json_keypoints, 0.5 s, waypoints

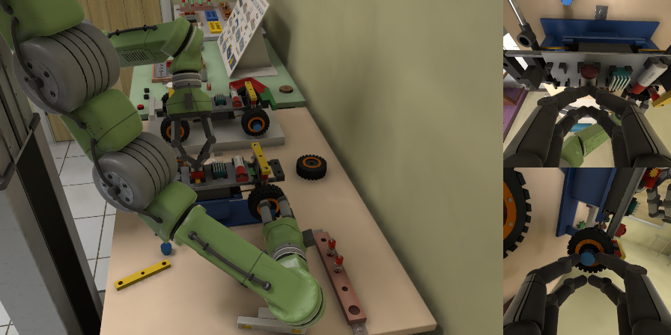R 443 -181 98, 12 98 -18, -33 21 92, 19, tips 18 -17 146, 18 18 147, -18 8 143, -18 -8 143. L 285 -80 173, 1 -57 -82, 100 1 1, 0, tips 18 8 147, 18 -4 144, -18 -5 147, -18 7 147. Base. Camera 281 -809 670, 14 80 -58, 99 -17 0
{"right": {"points": [429.0, -298.6, 119.4, 449.5, -185.4, 80.2, 436.8, -177.3, 116.0], "thumb": [18.3, -16.7, 146.0], "index": [18.4, 18.1, 146.6], "middle": [-18.4, 8.2, 143.0], "ring": [-18.4, -7.8, 143.1]}, "left": {"points": [283.9, -11.6, 271.7, 294.9, -79.7, 173.0, 274.9, -79.8, 172.9], "thumb": [18.2, 7.5, 146.7], "index": [18.4, -4.0, 144.0], "middle": [-18.4, -4.5, 147.3], "ring": [-18.4, 6.9, 147.1]}, "base": [0.0, 0.0, 0.000]}

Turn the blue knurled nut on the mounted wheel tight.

{"right": {"points": [433.2, -300.4, 103.0, 436.4, -183.8, 72.7, 449.1, -181.6, 90.6], "thumb": [18.0, -6.3, 141.9], "index": [18.4, 0.7, 139.4], "middle": [-18.4, 2.1, 140.1], "ring": [-18.4, -1.4, 140.1]}, "left": {"points": [284.8, -11.1, 260.9, 295.1, -79.0, 161.9, 275.1, -79.0, 161.9], "thumb": [18.5, 2.0, 143.7], "index": [18.4, 3.4, 142.6], "middle": [-18.4, 5.6, 142.5], "ring": [-18.4, -3.3, 142.2]}, "base": [0.0, 0.1, 0.000]}
